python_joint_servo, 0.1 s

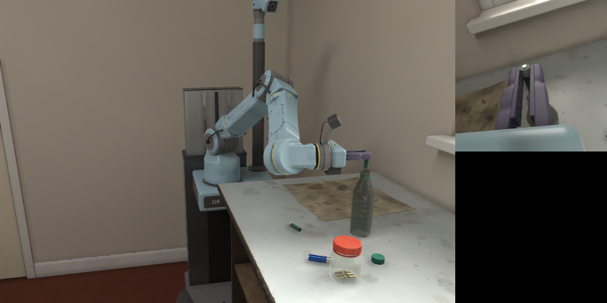R joints -23 52 -34 77 78 118 20, 703 242 1129, 16 99 0, 99 -16 -1, 9. Torso joints 526. Base. Camera 1479 -235 1367, -95 17 -25, 18 98 -1
arm.servo_j([-0.408, 0.910, -0.599, 1.348, 1.358, 2.064, 0.353])
arm.gripper.move(0.009)
torso.move(0.526)
base.move(0.000, 0.000, 0.000)

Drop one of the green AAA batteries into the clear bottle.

arm.servo_j([-0.404, 0.919, -0.591, 1.352, 1.356, 2.066, 0.337])
arm.gripper.move(0.000)
